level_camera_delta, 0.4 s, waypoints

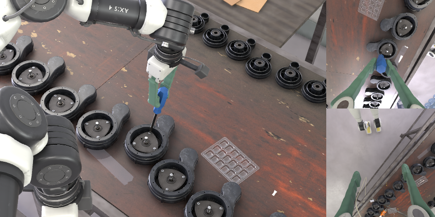R -129 835 416, 0 100 0, -12 0 99, 124. L 21 1046 919, -11 99 4, -59 -3 -81, 23. Camera 1241, 2 77 64, 100 -3 0

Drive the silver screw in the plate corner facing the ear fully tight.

R500501501500500500500 L499504501498532501477
